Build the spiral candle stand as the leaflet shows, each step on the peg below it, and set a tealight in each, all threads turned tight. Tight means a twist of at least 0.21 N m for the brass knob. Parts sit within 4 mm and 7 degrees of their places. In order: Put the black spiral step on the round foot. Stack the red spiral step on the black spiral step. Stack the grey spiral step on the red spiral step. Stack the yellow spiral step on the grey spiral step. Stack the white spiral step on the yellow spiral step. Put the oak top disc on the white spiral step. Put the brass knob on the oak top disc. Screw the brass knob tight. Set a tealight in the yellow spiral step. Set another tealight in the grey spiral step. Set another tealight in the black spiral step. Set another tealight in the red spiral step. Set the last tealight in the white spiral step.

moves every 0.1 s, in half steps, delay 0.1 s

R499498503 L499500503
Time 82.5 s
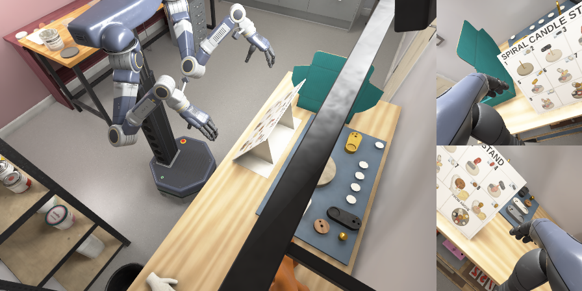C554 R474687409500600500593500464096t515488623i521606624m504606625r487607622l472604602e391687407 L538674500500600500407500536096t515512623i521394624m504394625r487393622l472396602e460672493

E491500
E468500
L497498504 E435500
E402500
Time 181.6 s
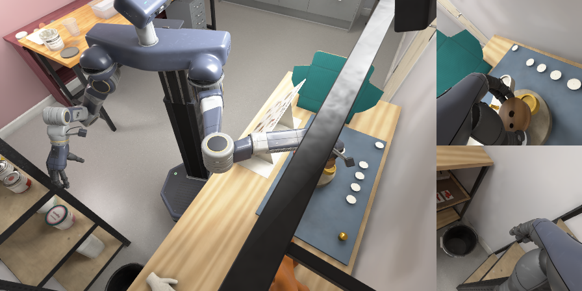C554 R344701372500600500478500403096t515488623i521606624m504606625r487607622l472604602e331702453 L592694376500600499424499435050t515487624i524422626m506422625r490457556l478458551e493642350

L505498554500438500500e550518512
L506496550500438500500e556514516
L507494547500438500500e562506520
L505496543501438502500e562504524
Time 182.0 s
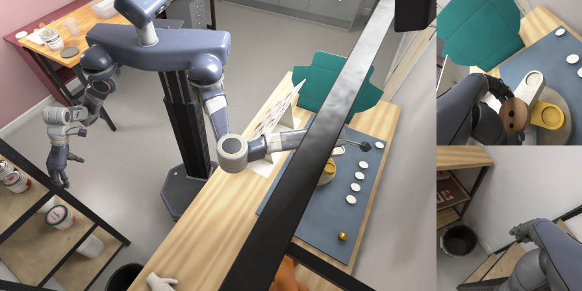C554 R344701372500600500478500403096t515488623i521606624m504606625r487607622l472604602e331702453 L593694387500600499462500407050t515487624i524422626m506422625r490457556l478458551e504646352

L505500539500442500500e563500526
L506508534500450500500
L503516523498466501500
L501520513498484501500
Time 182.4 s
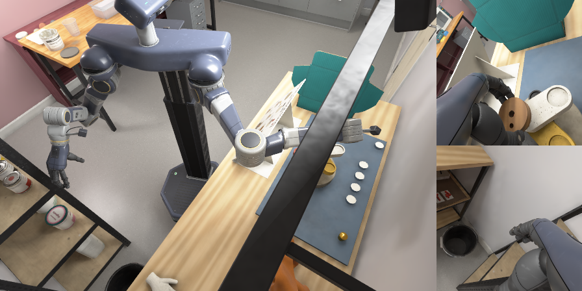C554 R344701372500600500477500403096t515488623i521606624m504606625r487607622l472604602e330702453 L594695395500600500505500400050t515487624i524422626m506422625r490457556l478458551e517647358

hold
L499504503
L498500501500500500500
hold
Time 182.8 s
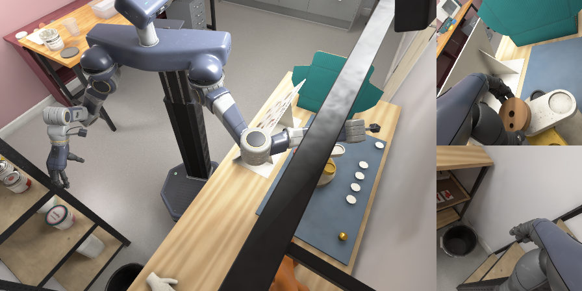C554 R344701372500600500478500403096t515488623i521606624m504606625r487607622l472604602e330702453 L595698397500600499512499401050t515487624i524422626m506422625r490457556l478458551e520648359

hold
hold
L497500503
L497502503501500497500
L499506503
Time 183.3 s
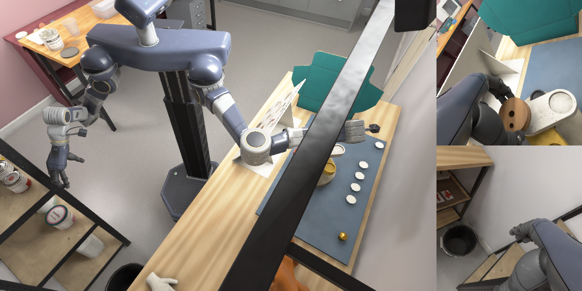C554 R344701372500600500478500403096t515488623i521606624m504606625r487607622l472604602e330702453 L595698397500600500512500401050t515487624i524422626m506422625r490457556l478458551e520648359

L499508503
L499510503500502500500
L497510503
L497508503
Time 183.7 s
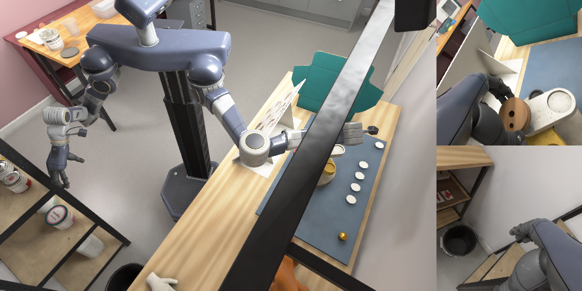C554 R344701372500600500478500403096t515488623i521606624m504606625r487607622l472604602e330702453 L595700397501600500512500401050t515487624i524422626m506422625r490457556l478458551e519650359

L499508503
L501510502
L501510502
L499508503
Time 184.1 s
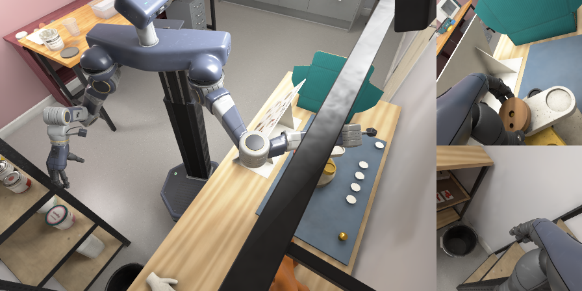C554 R344701372500600500478500403096t515488623i521606624m504606625r487607622l472604602e330702453 L595703397501600500512500401050t515487624i524422626m506422625r490457556l478458551e519651359

hold
L499500503
L499500503
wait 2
L499502503
